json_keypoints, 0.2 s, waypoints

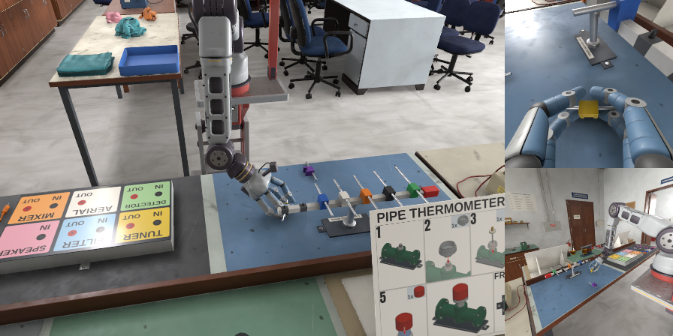R 765 94 -16, 28 71 -65, 93 -37 -1, 5, tips 18 -11 143, 18 9 142, -18 19 146, -18 -20 146. Base. Camera 1507 -142 681, -80 14 -59, 18 98 0
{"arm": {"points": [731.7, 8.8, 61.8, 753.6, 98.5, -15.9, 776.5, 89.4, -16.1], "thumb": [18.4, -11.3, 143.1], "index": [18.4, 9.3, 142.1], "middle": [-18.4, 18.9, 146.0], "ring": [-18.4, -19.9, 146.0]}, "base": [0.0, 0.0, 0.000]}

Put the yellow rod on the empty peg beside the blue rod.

{"arm": {"points": [731.7, 8.8, 62.3, 755.8, 97.6, -15.4, 774.4, 90.2, -15.5], "thumb": [18.4, -10.4, 143.4], "index": [18.4, 7.8, 142.1], "middle": [-18.4, 6.3, 141.3], "ring": [-18.4, -6.9, 141.5]}, "base": [0.0, -0.1, 0.000]}
